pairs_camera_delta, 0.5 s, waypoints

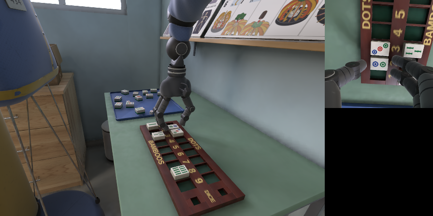R 42 53 618, -3 92 40, -94 11 -32, 51, tips 0 -37 177, 15 36 178, -15 36 178. Camera 1141, 3 -92 -40

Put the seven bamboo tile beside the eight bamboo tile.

position x=-37 y=-42 z=+28 rotation rx=+0.0 ry=-0.5 rz=-0.3 grip=+1 thumb thumb_x=+0 thumb_y=+1 thumb_z=+0 index index_x=+0 index_y=-1 index_z=+0 middle middle_x=+0 middle_y=-1 middle_z=+0
